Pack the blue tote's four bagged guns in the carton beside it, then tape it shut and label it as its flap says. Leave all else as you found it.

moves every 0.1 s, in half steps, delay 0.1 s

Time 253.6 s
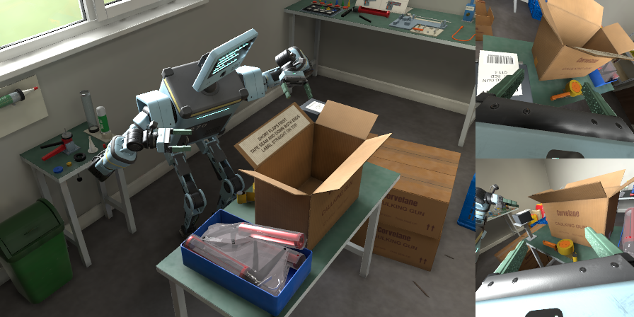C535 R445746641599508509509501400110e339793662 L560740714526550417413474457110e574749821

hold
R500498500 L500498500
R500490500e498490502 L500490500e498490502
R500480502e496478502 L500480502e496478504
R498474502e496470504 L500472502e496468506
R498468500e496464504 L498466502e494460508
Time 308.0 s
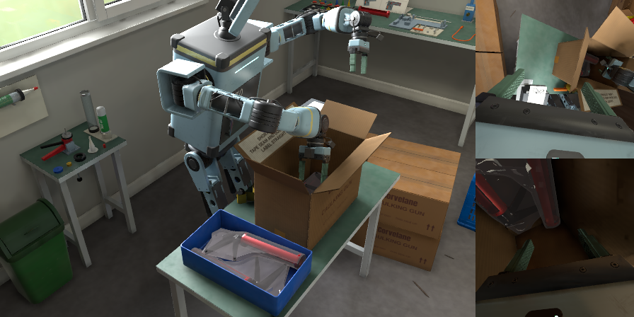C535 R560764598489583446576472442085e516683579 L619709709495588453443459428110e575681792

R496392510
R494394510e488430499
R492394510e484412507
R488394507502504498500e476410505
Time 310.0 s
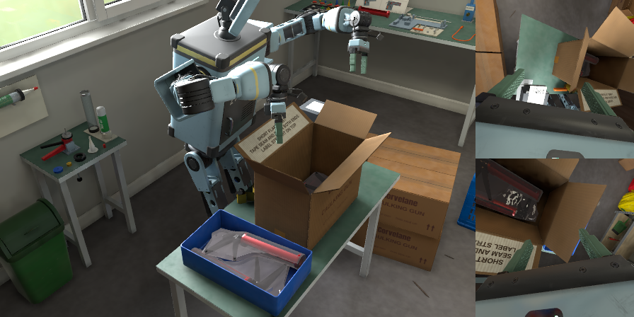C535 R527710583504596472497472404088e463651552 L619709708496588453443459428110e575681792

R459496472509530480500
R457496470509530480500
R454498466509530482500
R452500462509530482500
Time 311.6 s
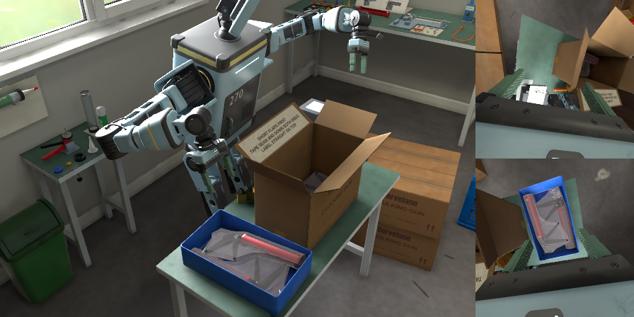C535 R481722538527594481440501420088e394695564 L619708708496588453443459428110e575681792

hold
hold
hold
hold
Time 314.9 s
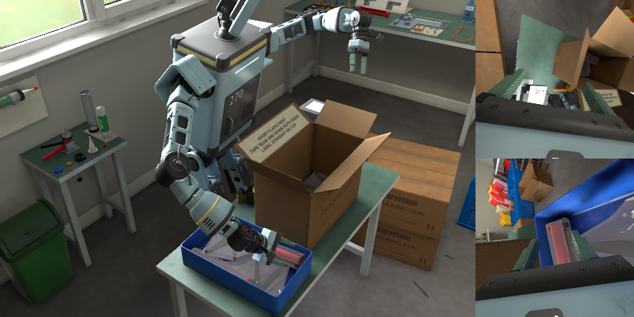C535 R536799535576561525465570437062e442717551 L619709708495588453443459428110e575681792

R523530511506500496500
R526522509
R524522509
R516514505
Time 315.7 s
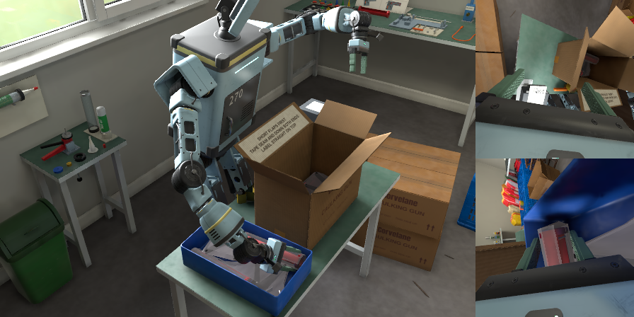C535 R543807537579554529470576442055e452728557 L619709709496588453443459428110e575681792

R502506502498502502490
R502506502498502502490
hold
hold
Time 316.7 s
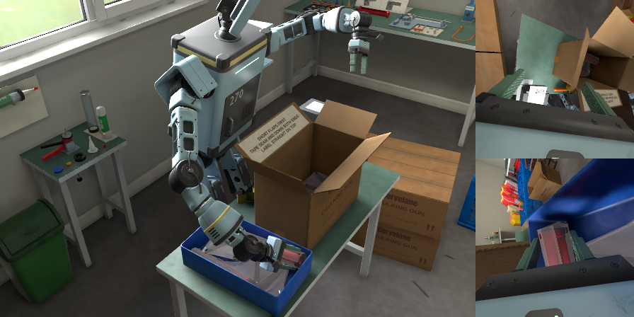C535 R542804536579554529470575441056e449725554 L619709708495588453443459428110e575681792

R472510459
R481528471500498500510
R487528487498498500506
hold
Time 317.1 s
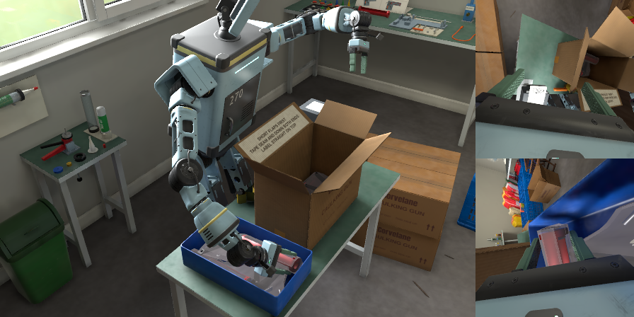C535 R538803529579554529469577444056e451726555 L619709709496588453443459428110e575681792

hold
hold
hold
R498504498494496502503
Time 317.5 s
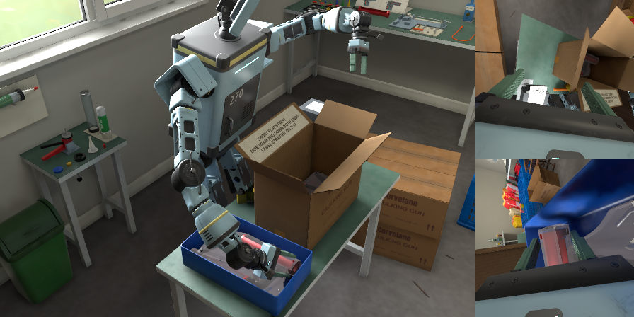C535 R537805528579554529468577444062e452727556 L619709709495588453443459428110e575681792

R498506504489498513500
R496512506481500525510
R494514508477500531500
R490520502477500533500
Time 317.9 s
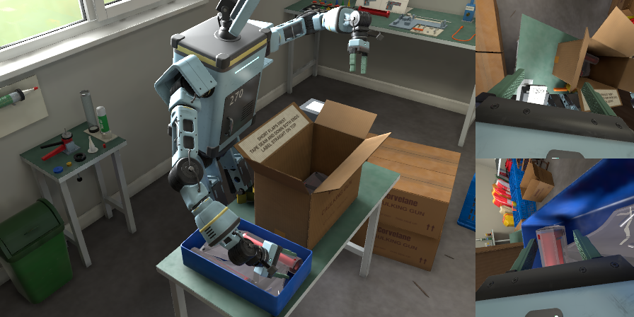C535 R537805529574562526463569438073e450722553 L619709709496588453443459428110e575681792

R488516503477498533500
R488514501477498533508e535442480
R492514502477496531500e549440484
R492514500477496531500e560440489
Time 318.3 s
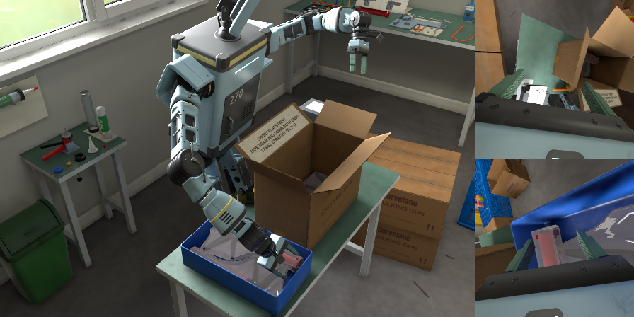C535 R536807530557581514450548428083e453711548 L619709709495588453443459428110e575681792

R488516501477498533500e564446495
R482518499476498535500e566448501
R478524501474498535500e572458509
R472528501474500537500e569468513
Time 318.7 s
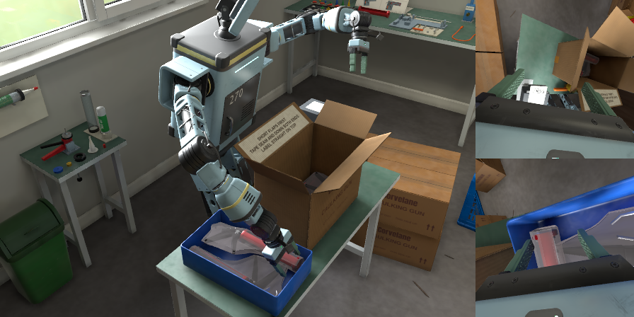C535 R537805530540592501444525421084e465699547 L619709709495588453443459428110e575681792

R452532506476500537510e553476512
R433536517478500535500e532484507
R417540526483500531500e500500500
R414546540491498524500e478520495
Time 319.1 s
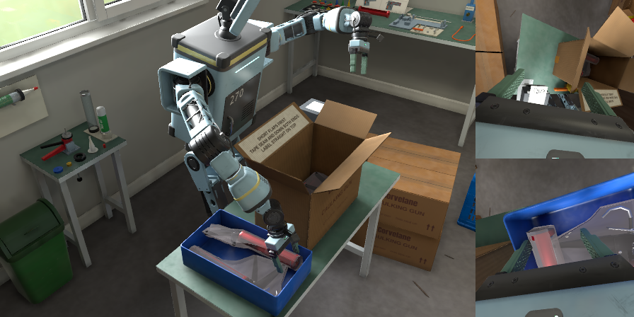C535 R534804532525596488439505421096e472691548 L620710709495588453444459428110e575681792

R420556538503500516490e462536494
R431560527510500508460e462544496
R443556515504498510460e482534501
R452550498495496518460e506522504
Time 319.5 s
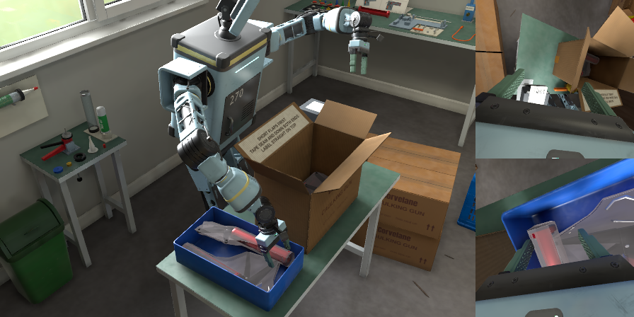C535 R527805539528596494436514424079e461694545 L620710709495588453444459428110e575681792

R455548490491494522460
R451548482489496523460
R451548482489498521490
R451548480491498518490
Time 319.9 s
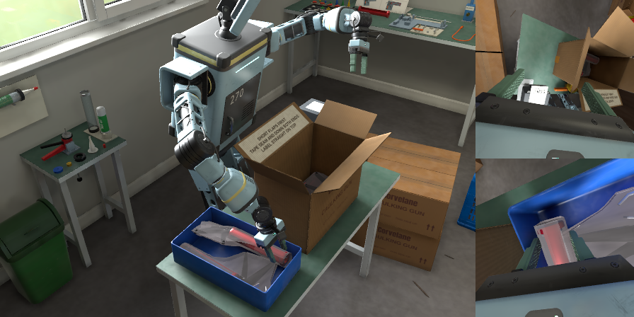C535 R527806541528596496437516424055e460695545 L620710710495588453444459428110e575681792

R451548480491498520490
hold
hold
hold
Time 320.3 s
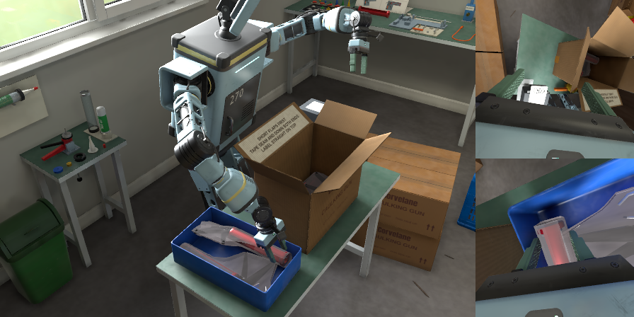C535 R527806541529596496437516424056e460695545 L620710710495588453444459428110e575681792

hold
R455520482491498518510e492508500
R461490484489498519506e474502497
R484460491e468496497
R514434489490496502500e468488497
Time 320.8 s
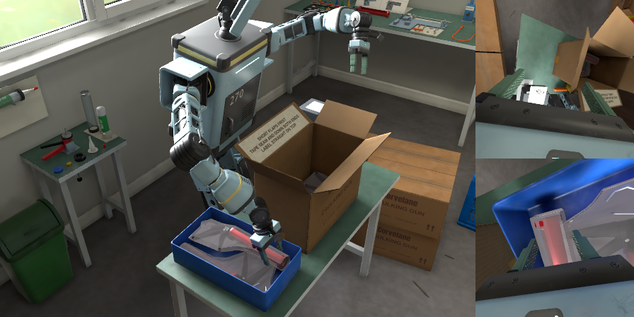C535 R521806539523597494436510424065e456695545 L619709708495588453443459428110e575682791

R502462460484492495500e468496499
R493498428477490489500
R494520418479492489500
R507530428484494491500
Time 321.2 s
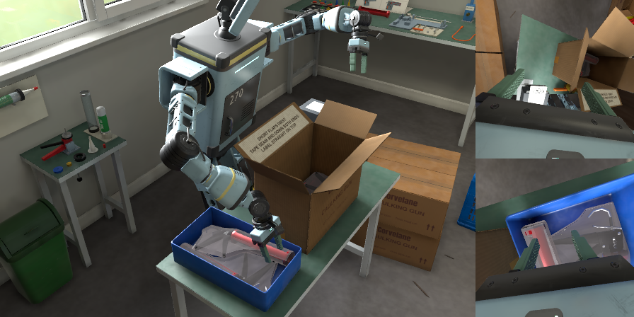C535 R522797531527595484440504420062e449694544 L619709709496588453443459428110e575681792

R524528449490496494500
R534522466
R537514474
R533508476
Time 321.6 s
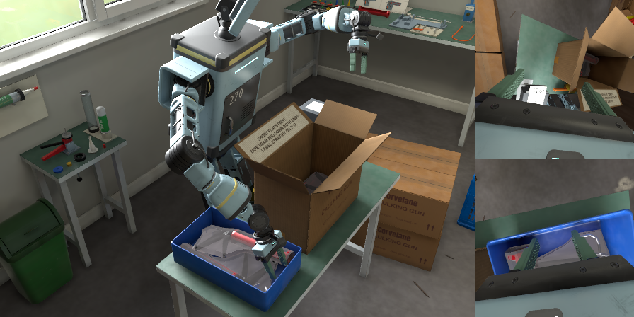C535 R527802518532592478443500418062e455698545 L619709709496588453443459428110e575681792

R500504498 L498500498
R502502500
hold
L502502502
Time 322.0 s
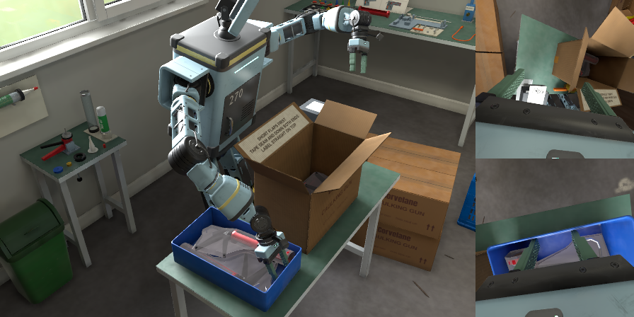C535 R528802518532592478443500418062e455698545 L619708708496588453443459428110e575681792

hold
R498506500502500502500
R494516500509500512500
R492524500513500519500
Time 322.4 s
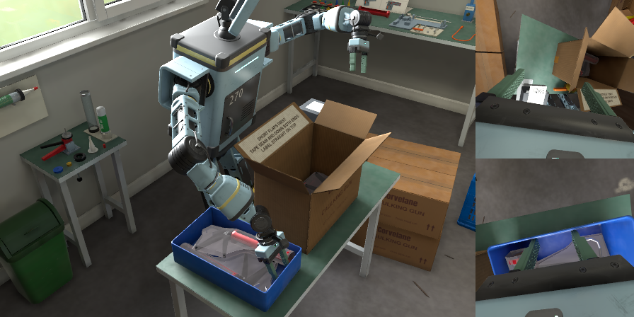C535 R528802518531592478443500418062e456698545 L619708709496588453443459428110e575681792

R500516498511500518500
R510504494506500510500
R516496491504500506500
R519494485502502504500
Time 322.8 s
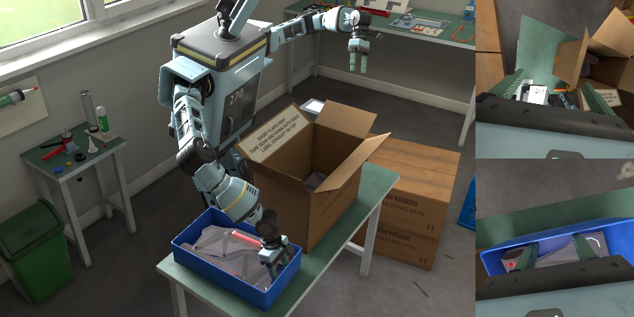C535 R527805518521597486443500418061e462701547 L619708709496588453443459428110e575681792

R525494483502502504500 L502502498
R527492481502502502500
R529492481502502502500
R529492481500502502500
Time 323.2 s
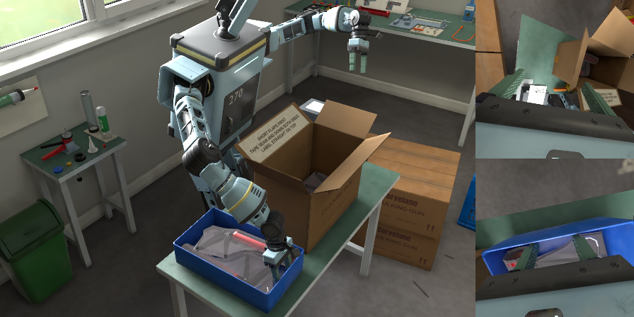C535 R530804516515598490443500418062e466702548 L619708709496588453443459428110e575681792

R529492481500502502500
R525492483500502500500
R519494487
R510490494
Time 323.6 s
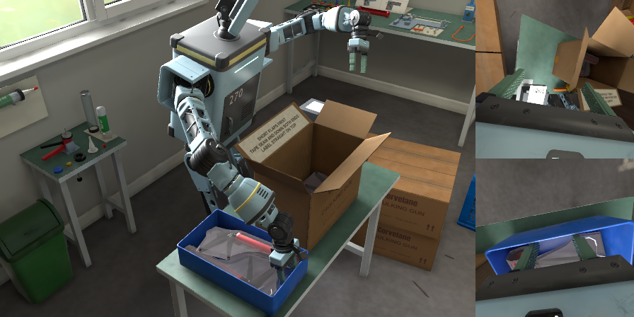C535 R533803513512599492443500418061e472704550 L619708709496588453443459428110e575681792

R496464502496502494500
R480436511494502490527
R461424520494500490500
R449420528496500494500e411432478
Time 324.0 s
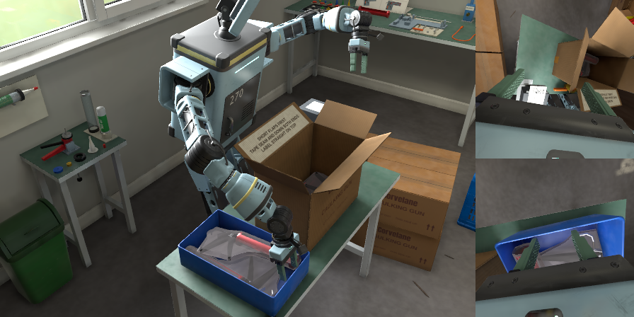C535 R533795514515598489442500418062e466697547 L620709709495588453443459428110e575681792

R445420529498502496500
R443420529498502496500
R439422527
R441420527498502498500
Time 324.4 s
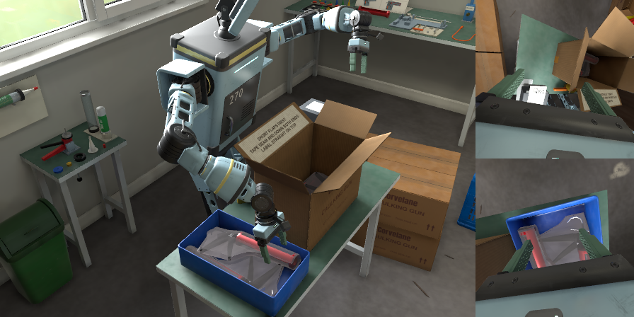C535 R521777520519597486442500419089e445685544 L619709709495588453443459428110e575681792

R441420527498502496500
R441420527
R441422527500500498500
R441422527498500498500
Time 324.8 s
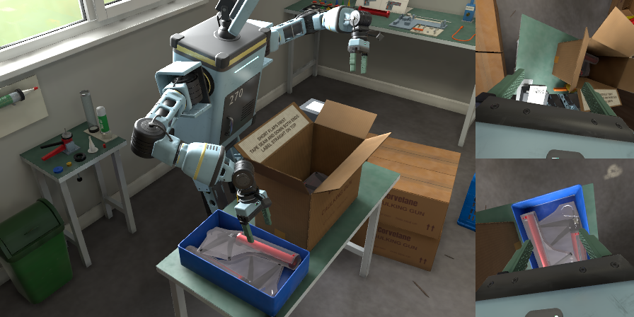C535 R508760526522596484441500419089e424682547 L619709709495588453443459428110e575681792

R441420527498502498500
R441420527498502498500
R441420525498502498500
R441420525498500498500e440528541
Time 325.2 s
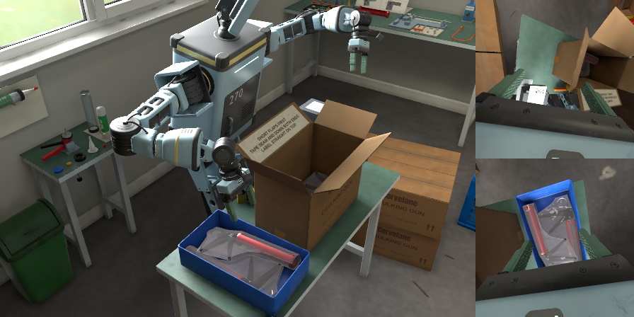C535 R496743532524596482440500420089e407685554 L619709709495588453443459428110e575681792

R441422527500500498500e448532536
R441424527500502498500e458534534
R459442518
R482478507500500500500
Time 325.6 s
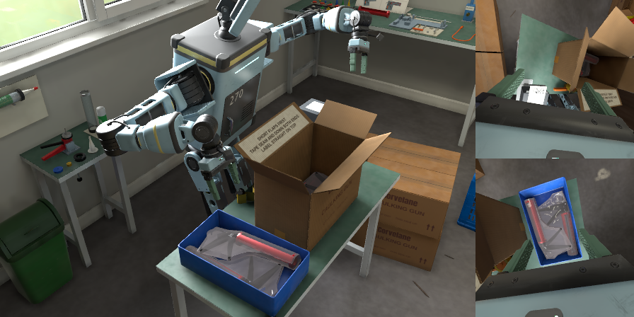C535 R483725537526595480440500420089e395691563 L619708709496588453443459428110e575681792

hold
R500500498
R500500500500500500474
R520522497504500496500
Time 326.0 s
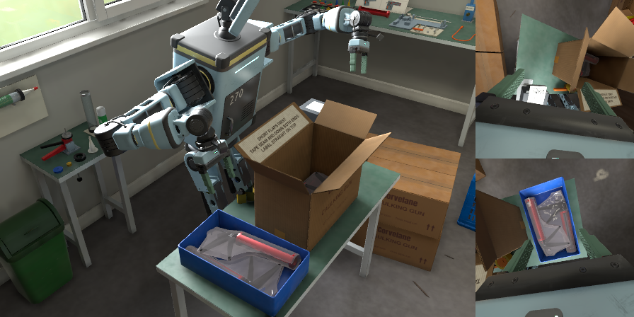C535 R481722538526595480440500420089e394692564 L619709709495588453443459428110e575681792

R550552494508500490500
R566572491509500488500
R570576493509498486500
R570576493509498486500
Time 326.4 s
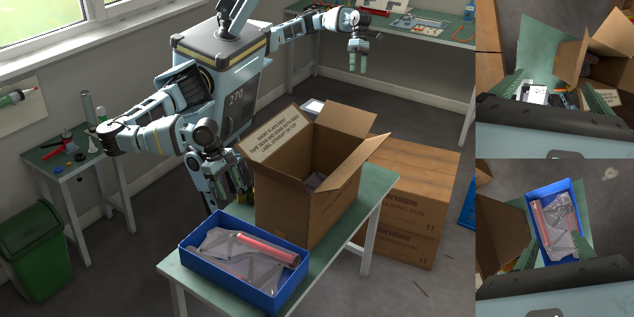C535 R490732537531594485440507421063e397690561 L619709709495588453443459428110e575681792

R570574493509500486500
R570574493509500486500
R570574491509500486500
R570574491511500483500
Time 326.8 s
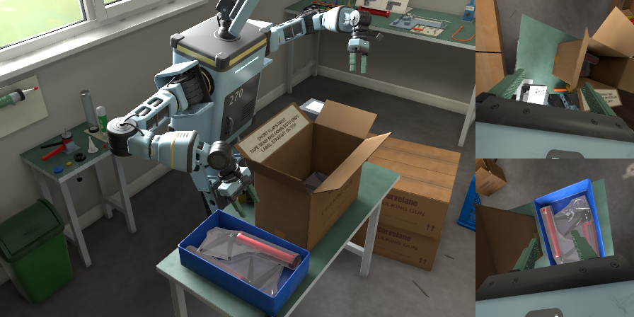C535 R504748536541591492442519421063e407686554 L619709709496588453443459428110e575681792

R570574493511498483500
R566576493509498484500
R564578493509500484500
R554578494513500481500
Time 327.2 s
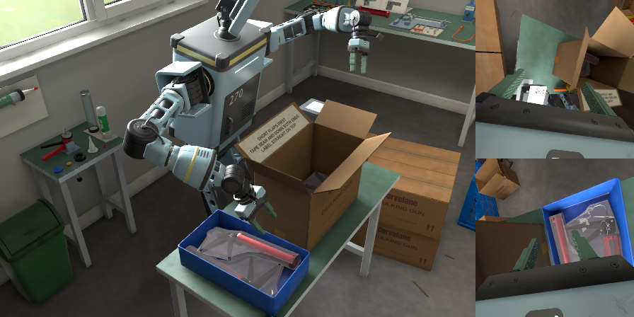C535 R519765534551586499445532422063e422684548 L619709709496588453443459428110e575681792

R542576496513498481500
R530572497513500479500
R516566497513500479500
R506560498511500481500
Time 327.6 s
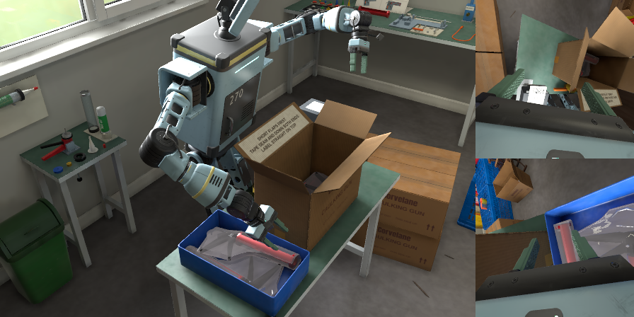C535 R529781534562578508451547426063e434692545 L619709709495588453443459428110e575681792

R502550500509500484500
R500528500e500532508
Re502506502
hold
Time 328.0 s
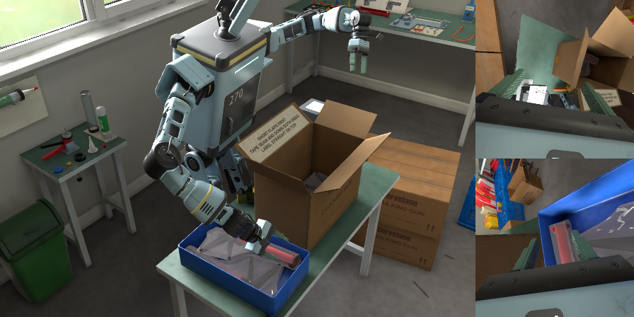C535 R529792534570570514457557430063e434704547 L619709709495588453443459428110e575681792

hold
R500502500
hold
R504516504508498496500
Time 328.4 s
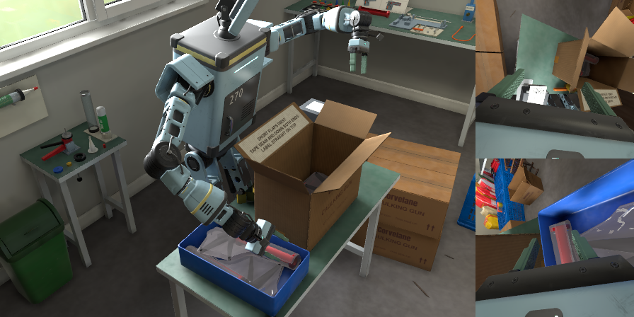C535 R530791534570570514457557430063e434704547 L619709709495588453443459428110e575681792

R508536508519498487500
R510550508525498483500
R512550507523498483500
R516540509517498487500
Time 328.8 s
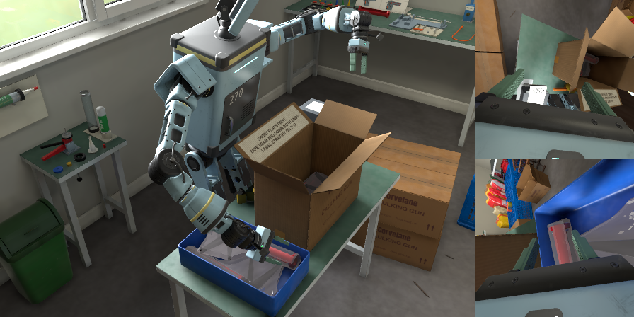C535 R531798535575562522463568437063e437714550 L619709709495588453443459428110e575681792

R518528509510500494500
R520520507
R522520507500500500500
R522520509
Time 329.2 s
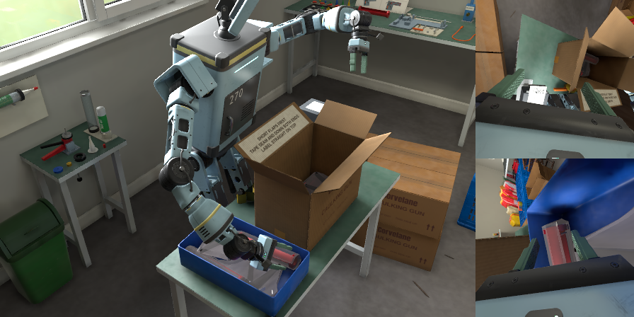C535 R535805537579555528467575443063e443723554 L619709709496588453443459428110e575681792

R522518507
R516514507
R514510507500500500460
R512508507498500500460
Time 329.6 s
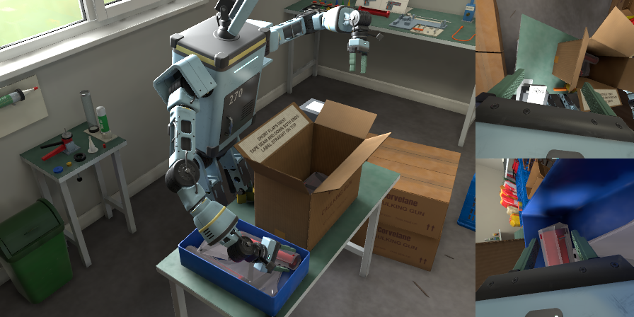C535 R538808538579555528468576443063e447726556 L619708708496588453443459428110e575681792

R510508508498500502460
R504506502498500502490
R504506502498502502490
R504506504498502502490
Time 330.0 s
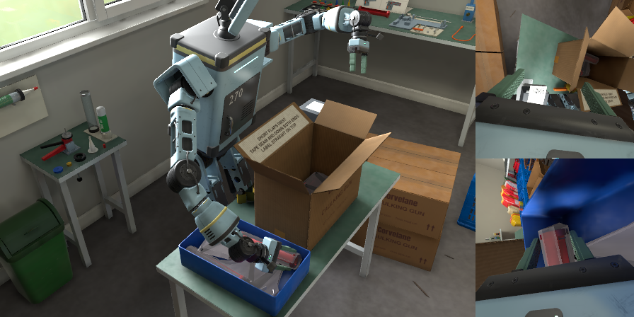C535 R539808538579554529469576443055e448727556 L619709709495588453443459428110e575681792

hold
hold
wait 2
R502486500
R496466496
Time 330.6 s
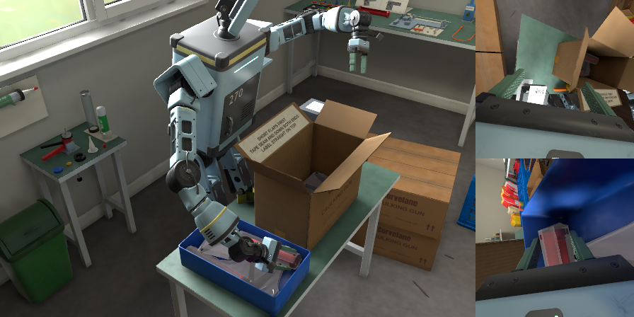C535 R539808538579554528469576443055e448727556 L619709709495588453443459428110e575681792

R489458484
R479466473
R472484465
R470502461
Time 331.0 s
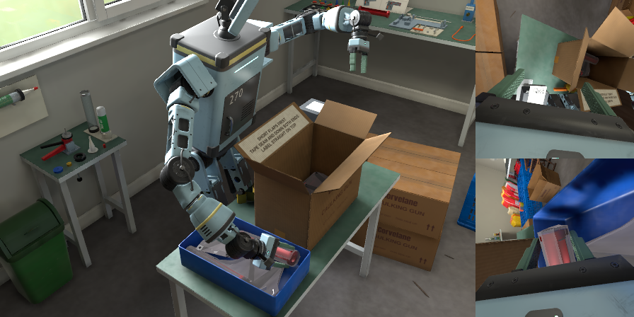C535 R536801534579555527468575442055e443722553 L619708709496588453443459428110e575681792

R477520471
R485530485
R488526493
hold
